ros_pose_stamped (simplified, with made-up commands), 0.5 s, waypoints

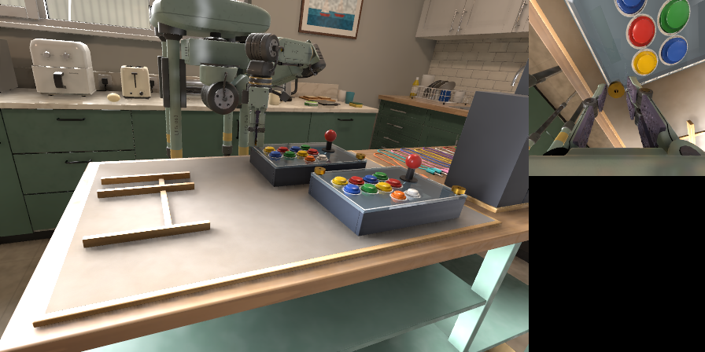R 467 52 89, 0 0 -100, 91 -40 0, 33. Base. Camera 1232 -251 305, -85 38 -38, 38 92 8
pose: {position: {x: 0.4673, y: 0.0522, z: 0.0891}, orientation: {x: 0.838, y: 0.546, z: 0.000, w: 0.001}}
gripper: {position: 0.0326}
base: {forward: 0.0000, left: 0.0000, turn_left: 0.000}

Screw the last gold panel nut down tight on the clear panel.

pose: {position: {x: 0.4685, y: 0.0522, z: 0.0889}, orientation: {x: 0.625, y: 0.780, z: 0.000, w: 0.000}}
base: {forward: 0.0000, left: -0.0002, turn_left: 0.000}
